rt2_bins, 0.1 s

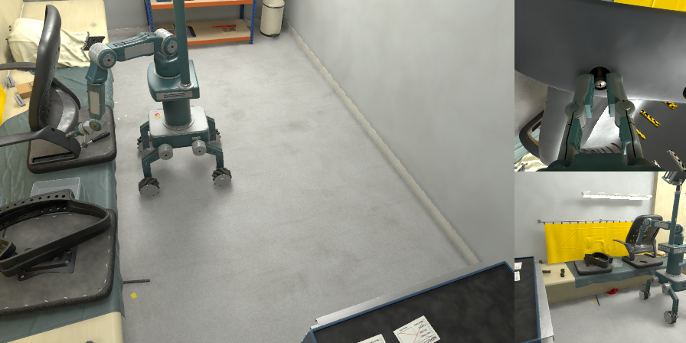R 588 245 231, 85 -17 -50, 53 39 76, 10. Base. Camera 48 1767 1569, -23 -62 -75, -96 25 9

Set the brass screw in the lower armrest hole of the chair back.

0 128 128 128 128 128 128 167 128 128 128
